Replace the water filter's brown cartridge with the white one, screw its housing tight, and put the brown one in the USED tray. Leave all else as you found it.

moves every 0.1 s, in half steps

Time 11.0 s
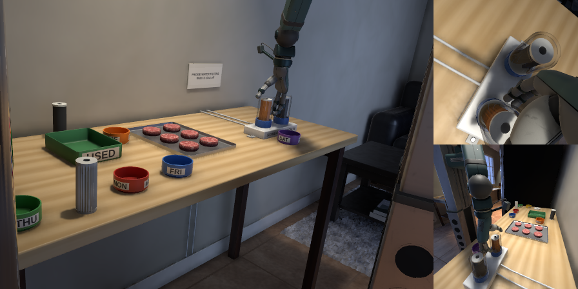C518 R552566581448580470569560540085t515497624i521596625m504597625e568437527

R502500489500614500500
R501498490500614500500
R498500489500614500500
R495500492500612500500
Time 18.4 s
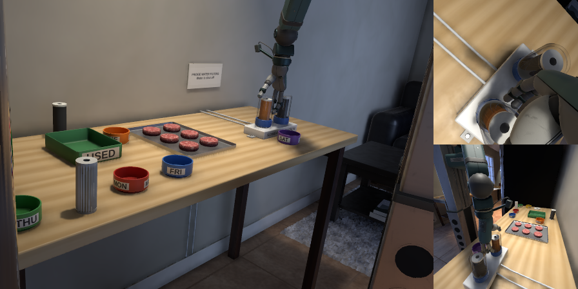C518 R552565581455580460560560553085t516497624i521597625m504597625e568439527

R503500491500614500500
R503500491500614500500
R501500490500614500500
R498498489500614500500
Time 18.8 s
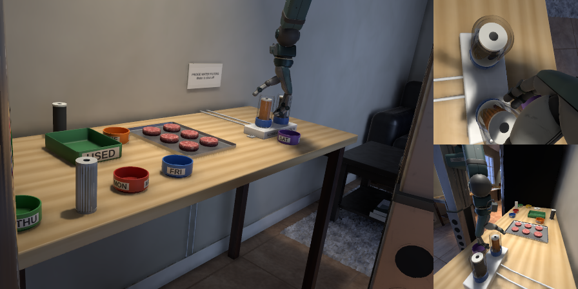C518 R552565581440580507579560491085t516497624i521597625m504597625e567433527

R495500489500610500500
R495500492500598500500
R495500496500582500500
R495500496500560500500
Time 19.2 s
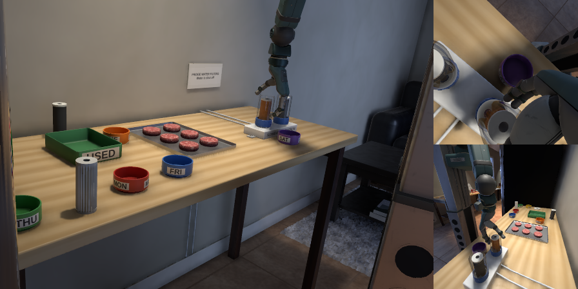C518 R552565581459580545554561441085t516497624i521597625m504597625e563430527

R498500497500540500500
R499500498500520500500
R500500500
hold
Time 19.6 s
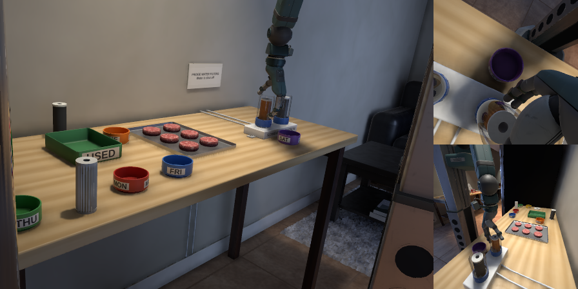C518 R552565580468580552542561432085t515497624i521597625m504597625e562430526

hold
Rt500506500i500495500m500494500
hold
Ri500495500
Rt499505500i499500500m500495500
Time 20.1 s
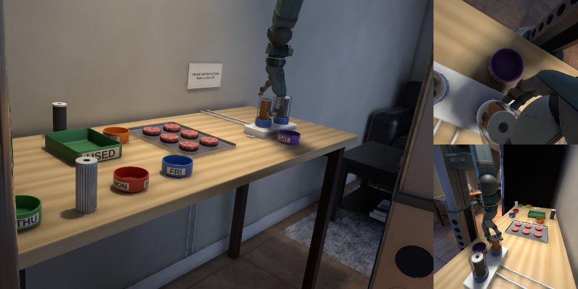C518 R552565580468580552542561432074t516502624i521592625m504591625e562430526

R500500500500498500500t499505500i500501500m500495500
R500500500500494500500t500501500i500499500m501500500
R501500502500478500500t500507500i500494500m500498500
R504500502500460500500t500514500i500490501m500495500
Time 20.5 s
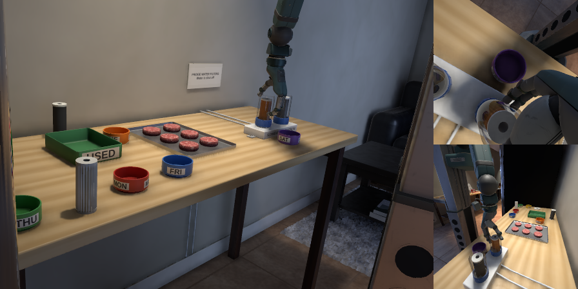C518 R552565580463580547549560437071t516505624i521592625m504590625e563430526

R506500506500436500500t500520500i500487501m500493500
R505500508500414500500
R504500509500400500500t501519499i500486500m501492499
R502500511501392502500m501491499
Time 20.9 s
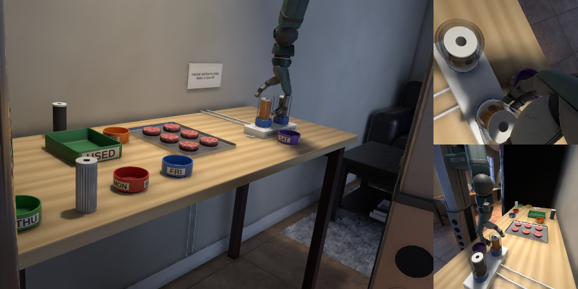C518 R552565580442580515577560479069t515506625i521591626m504590625e566432527

R500500512503388501500
R499500513503388501500
R496500512501388502500
R493500512500388500500
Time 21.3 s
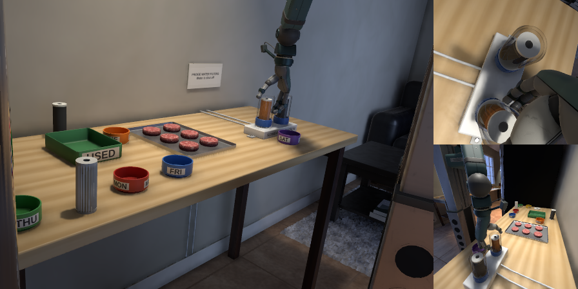C518 R552565581449580467568560542069t515506625i521591625m504590625e568436527

R490500511501388502500
R488500508501388502500
R487500506500388500500
R486500504500388500500
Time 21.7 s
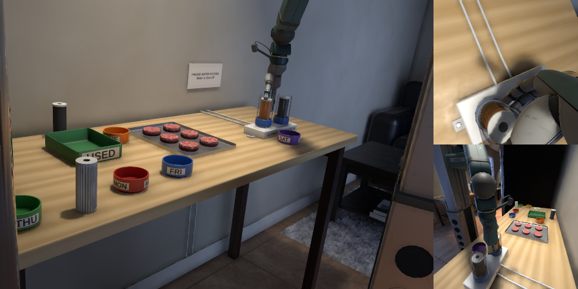C518 R552565581489580441515560579069t515506624i521591625m503589625e567443527

R486500500500388500500
R486500497499388498500
R485500495497388499500
R486500493497388499500
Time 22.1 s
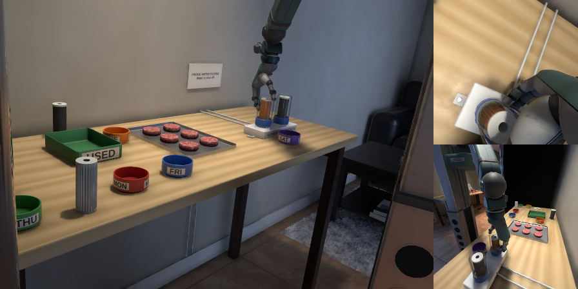C518 R552565581535580452453560565069t515506624i521590625m504589625e563446526

R489500490497388499500
R491500489497388499500
R494500487497388499500
R496500486497388499500
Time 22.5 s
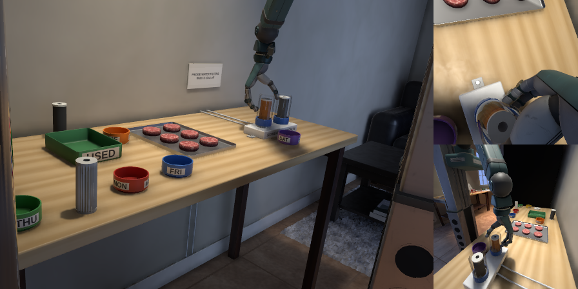C518 R552565581560580494421560510069t516506624i521590625m504589625e559443525

R497500485497388499500
R500500486499388498500
R503500486499390498500
R507500488497392499500
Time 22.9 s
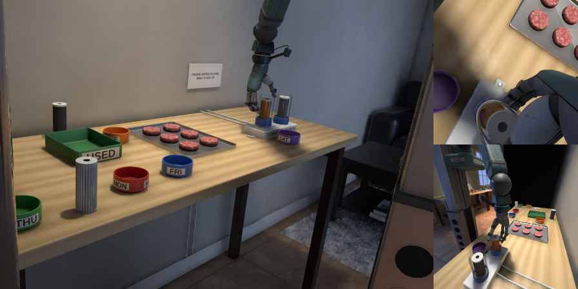C518 R551565581546580539439560449069t516505624i521590625m504589625e557437525

R506500491497402499500
R507500493500418500500
R507500496500440500500
R505500497500460500500
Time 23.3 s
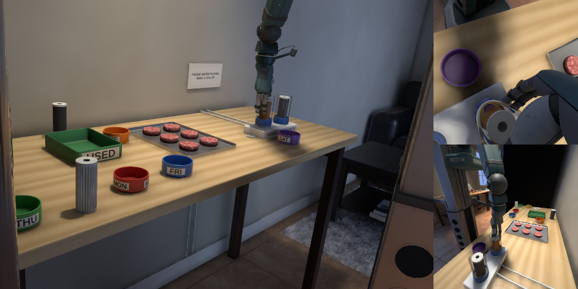C518 R552565581519580557474560424069t516505624i521590625m504589625e558433525

R503500498500480500500
hold
R502500499503500501500
hold
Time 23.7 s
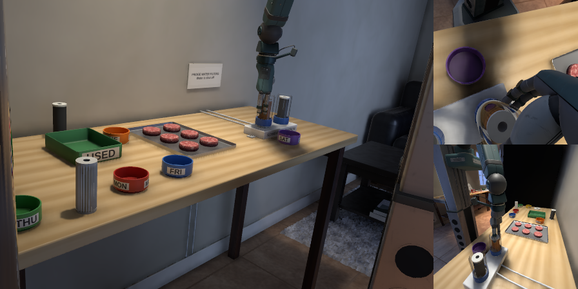C518 R552565580516580558479560423069t516505624i521590625m504589625e558432525

hold
Rt501515500i500491500m500495500
R500500500500506500500t500505500i500497500m500498500
R500500500500516500500t500499500i500501500m500501500
R497500499503530501500t500497500i500503500m500503500
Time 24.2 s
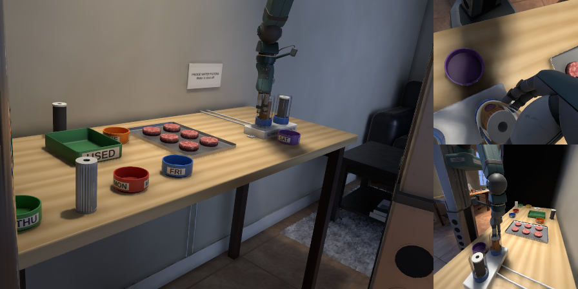C518 R552565580519580556475559423071t514504624i521591625m504589625e558433525

R496500500503554501500t501495500i500505500m500505500
R495500503502576499500t501492500i500507500m500507500
R493500507500596500500i500503500
R492498510500608500500t500497500
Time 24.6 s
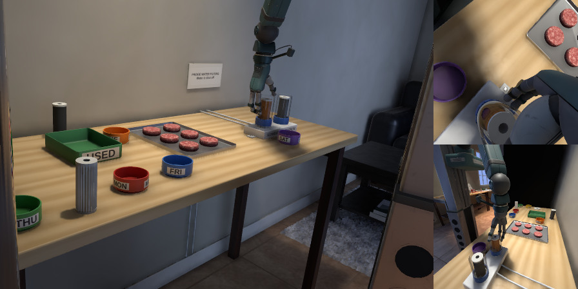C518 R552564581545580540441560447086t515496624i521598625m503596625e557436525

R495500510500612500500
R498500511502614499500t500501500
R501500509502614499500t500501500
R502500511500614500500
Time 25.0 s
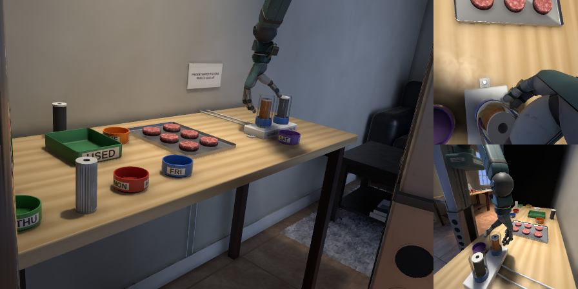C518 R552564581560580494421560508085t515496624i521597625m504597625e559443525

R504500509500614500500
R505500508500614500500
R507500507502614499500
R509500506502614499500
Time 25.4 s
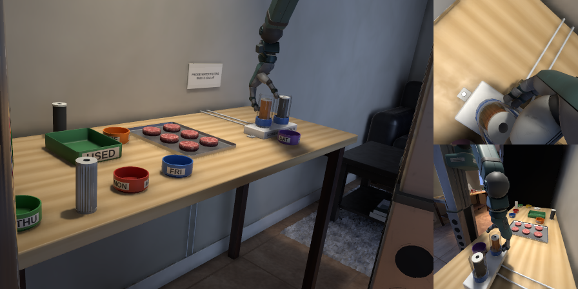C518 R552564581535580451453560564085t515497624i521597625m504597625e563447525

R509500503500614500500
R511500502500614500500
R509500499502614499500
R509500496502614499500
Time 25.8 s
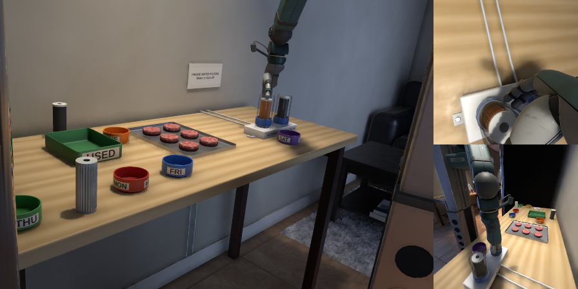C518 R552565581487580441517560578085t515497624i521597625m504597625e567443527

R508500495500612500500
R508500495500612500500
R506500491500614500500
R505500490500614500500
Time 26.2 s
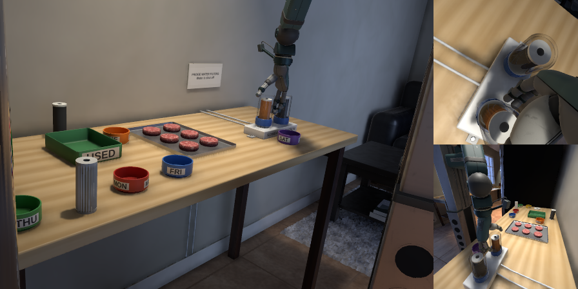C518 R552565581448580470569560540085t515497624i521597625m504597625e568436527

R502498489500614500500
R501500490500614500500
R498500489500614500500
R496500491500612500500
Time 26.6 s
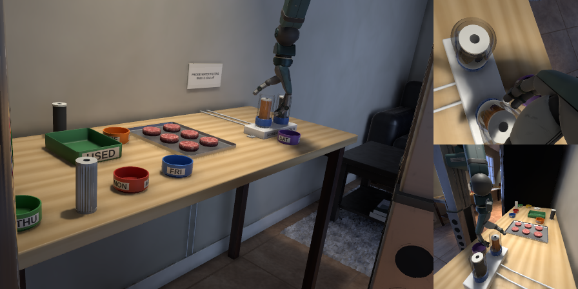C518 R552565581443580519576560475085t515497624i521597625m504597625e566431527

R495500492500598500500
R496500493498582501500
R495500496500560500500
R496500498500540500500
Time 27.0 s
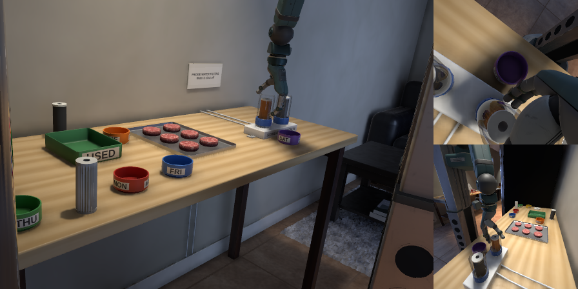C518 R552564580464580549548561436085t515497624i521597625m504597625e563430526

R499500498500520500500
R500500500
hold
hold
Rt500506500i500495500m501495500
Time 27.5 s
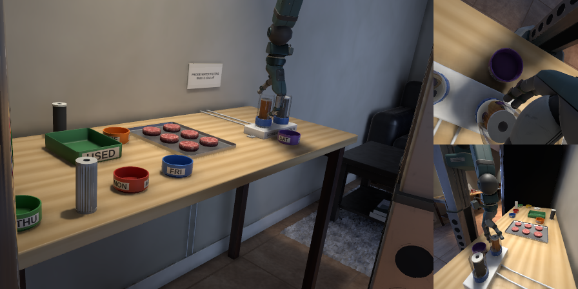C518 R552565580468580552542561432085t515497624i521596625m504597625e562430526

hold
Rt500505500i500495500m500495500
R500500500500498500500t500505500i500501500m500495500
Rt500505500i500501500m500495500
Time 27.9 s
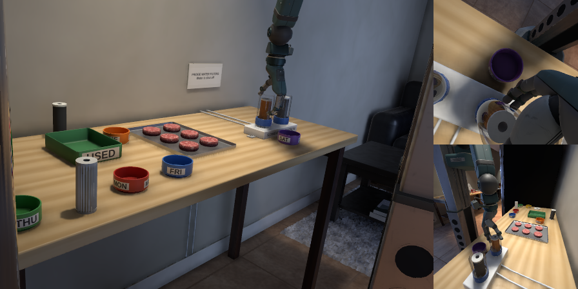C518 R552565580468580551542561433073t515504624i521593625m504590625e562430526

R501500502500494500500t500501500m500495500
R501500502500478500500t500503500i500497500m500499500
R504500502500460500500t500508500i500494500m500497500
R506498506500436500500t499514500i500491501m501496500
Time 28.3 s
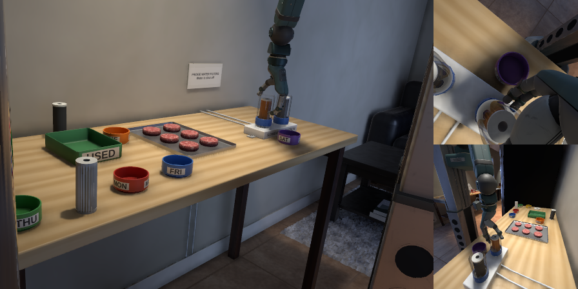C518 R552565580458580543556560443071t516505624i521592625m504590625e563430526

R505498508500416500500i500491501m501495500
R505500508500404500500t500514500i500490501m501493500
R504500509500398500500
R500500512501396502500
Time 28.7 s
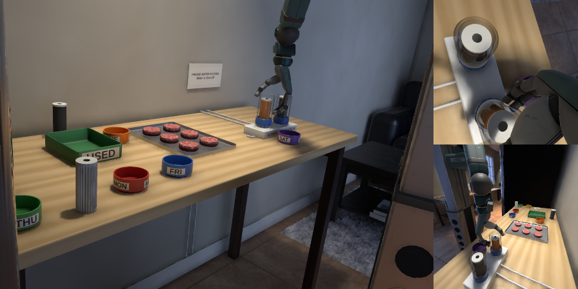C518 R552564581440580504580560492070t515506624i521592626m504590625e567432527

R498500511503396501500
R496500512503396501500
R495500510501396502500
R492500510500396500500
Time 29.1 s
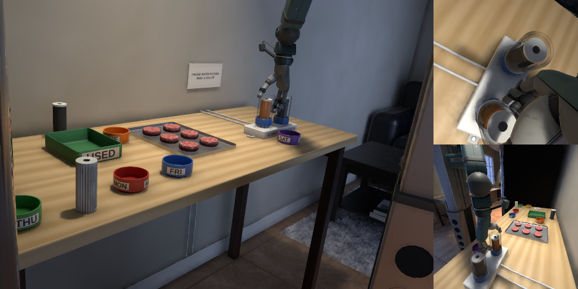C518 R552564581453580462562560550070t515506624i521592626m504590625e569436527

R491500508500396500500
R490500507500396500500
R488500503500396500500
R487500501500398500500
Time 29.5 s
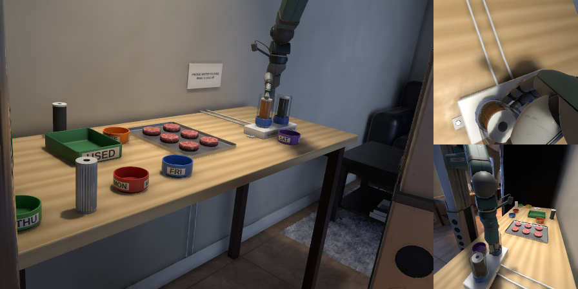C518 R552564581492580441511560579070t514506624i521592626m504590626e567442527

R486500500500398500500
R489500498500406500500t503514500i499491500
R491500497497420499500
R492502495497442499500
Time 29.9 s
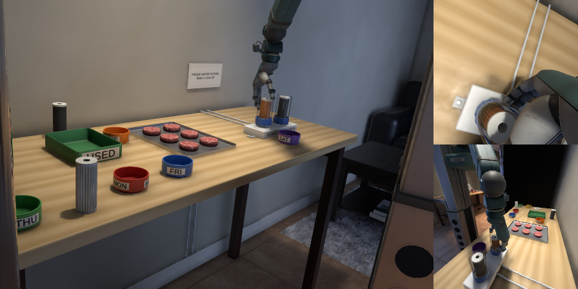C518 R552564581529580448461560570069t516506624i521591626m504589626e564445526

R495502496497460499500
R500502496500478500500
hold
hold
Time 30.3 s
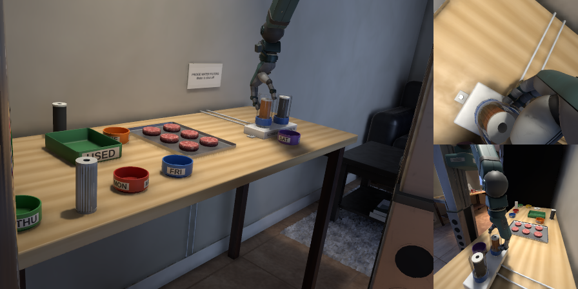C518 R552564581536580453452559564069t516506625i521590625m504589626e563445525

hold
Rt500507500i500496500m500497499
Rt501500500i500499500m500499500
Rt500498500i500502500m500502500
Rt500496500i500504500m500505500
Rt500491500i500509500m500510500
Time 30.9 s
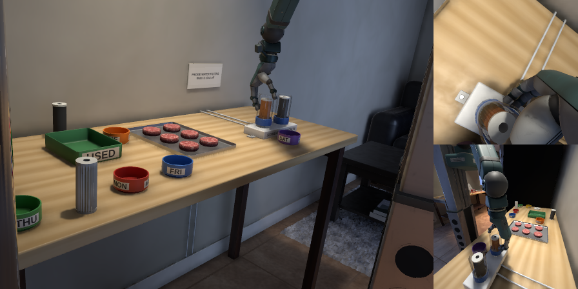C518 R552564581536580452452560564076t516502624i521594625m504592625e563445525

Rt499491500i500508500
Rt499495500i500502500m500504500
hold
R500498500503508501500
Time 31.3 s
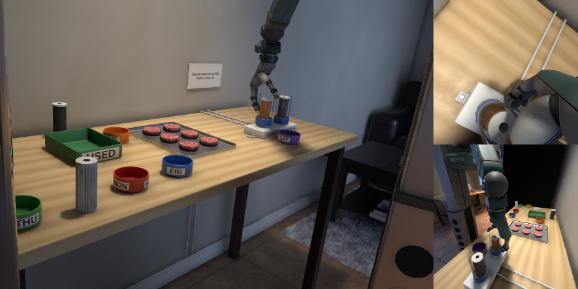C518 R552564581535580452453560565088t515495624i521598625m504598625e563445525

R502498499511522502500
R504496500524540508500
R506492498535560513500
R508490495543572522500
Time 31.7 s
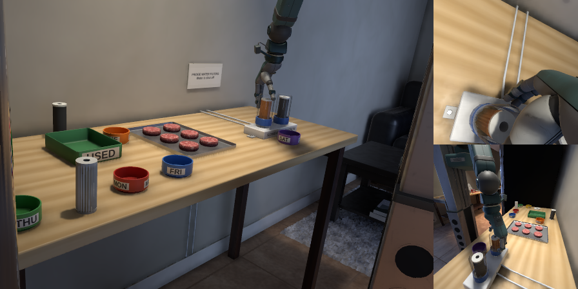C518 R552564581514591460476542588088t515495624i521598625m504598626e564434527

R509492492546578530500
R508494490548580538500
R508496490548578545500
R508496490545572552500
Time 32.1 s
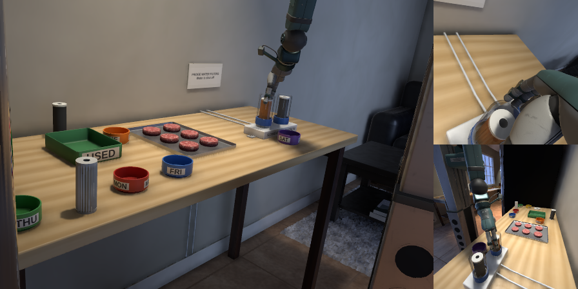C518 R552562581472596498524509597088t515495624i521598625m504598626e567426527

R508498490543564555500
R506500491537550550500
R503502493528534539500
R502504496518520524500
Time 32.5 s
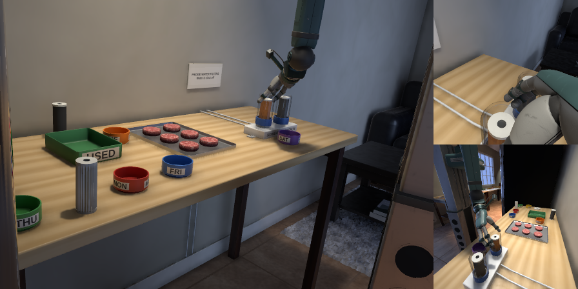C518 R552561580448579532553500585088t515495624i521598625m504598626e568433527

R502504499508508512500
R501502502502502503500
hold
R500500500
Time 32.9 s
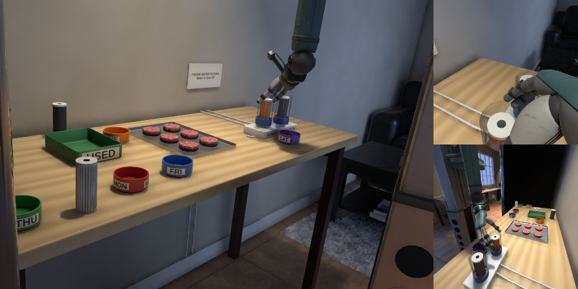C518 R552561581446577535554500584088t515495624i521598625m504598626e568436527

R500504500t500505500i500495500m500496500
R500510500
R500510500i500496500m500495500
Rt500504500i500496500m500495500
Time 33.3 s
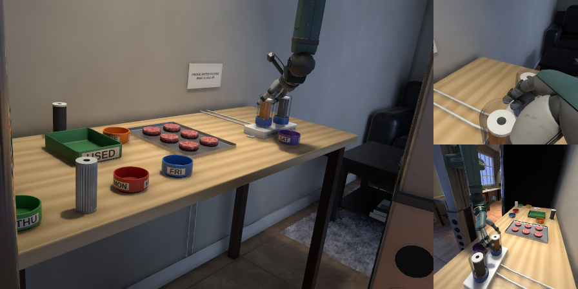C518 R552563581446577535554500584078t515500625i521593625m504593625e568437527

Rt500504500i500496500m500495500
Rt500504500i500496500m500495500
Rt500504500i500496500m500495500
Rt500504500i500496500m500495500
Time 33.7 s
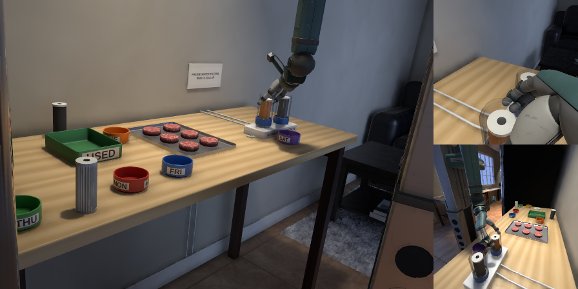C518 R552563581446577535554500584067t515505625i521588625m504587626e568437527

Rt500504500i500496500m500495500
Rt500504500i500495500m500495500
Rt500504500i500495500m500495500
Rt500504500i500495500m500495500
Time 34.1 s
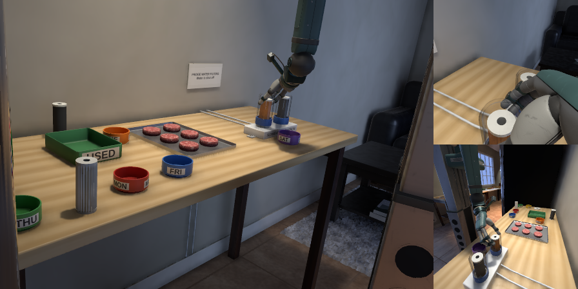C518 R552563581446577535554500584057t515509625i521582625m504581626e568437527

Rt500504500i500495500m500495500
Rt500504500i501495500m500500499
Rt500499500i501495500m500501500
Rt500505500i500497500m500497500
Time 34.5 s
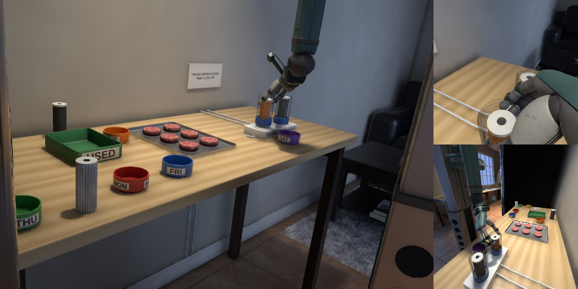C518 R552563581446577535554500584054t515510625i522578626m504581625e568437527

R500498500t501515499i499492499m500494499
R500492500t501525496i499487497m500491498
R500486500t502525496i499486497
R500484500t502525495i500484497m501490498
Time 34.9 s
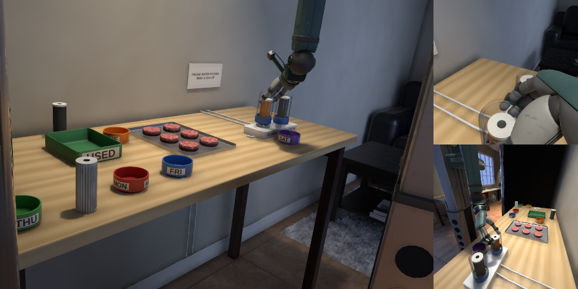C518 R552561581446577535554500584050t516513624i521578625m503579625e568436527

R500488500
hold
Ri499484497
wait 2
R500484500
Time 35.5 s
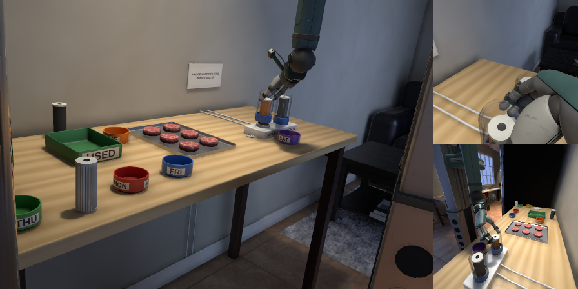C518 R552560581446577535554500584050t516513624i522577625m504579625e568434527

R500464500
R498440501
R498424501499498498500
R496410500
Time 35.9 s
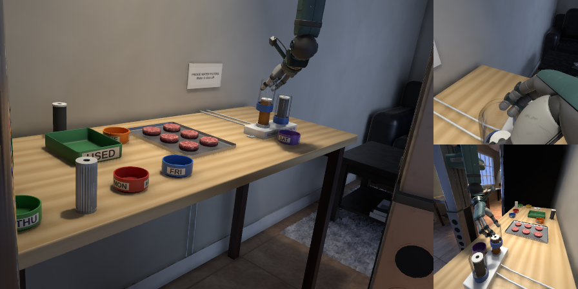C518 R552549581446577535554500584050t516513624i522577625m504579625e568423527

R489408498499496498500
R456432495499490498500
R422466493499484498500
R406504492498482501500
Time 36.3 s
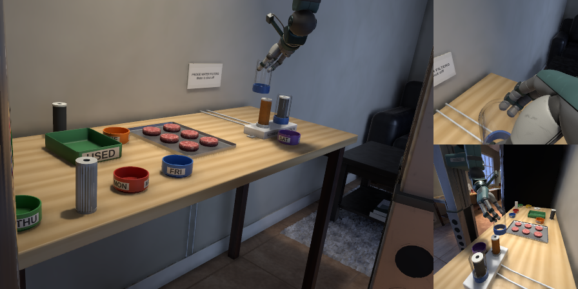C518 R544534580445578530548500588050t516513624i522577625m504579625e564409523

R406530492500482500500
R418556491500484500500
R430570491500486500500
R435580492500488500500
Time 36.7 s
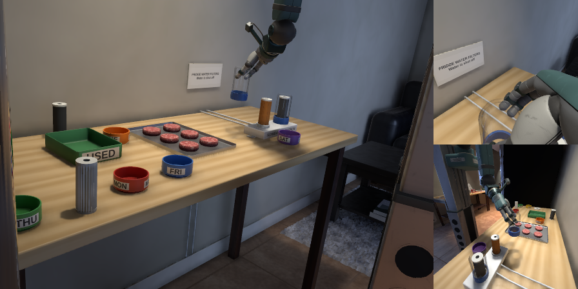C518 R526545578442578523537500593050t516513624i522577625m504579625e554419523

R441582493500488500500
R456586495500492500500
R476586496501496502500
R491574497
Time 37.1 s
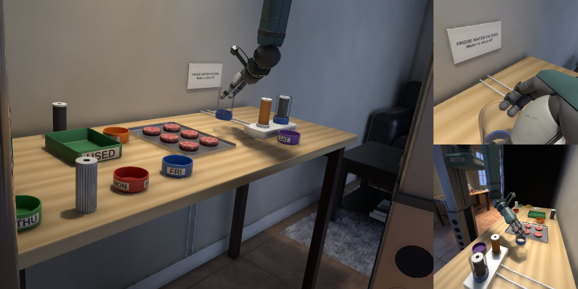C518 R517563577440578519531500595050t516513624i522577625m504579625e548438522

R499556498
R501538502
R503526501
hold
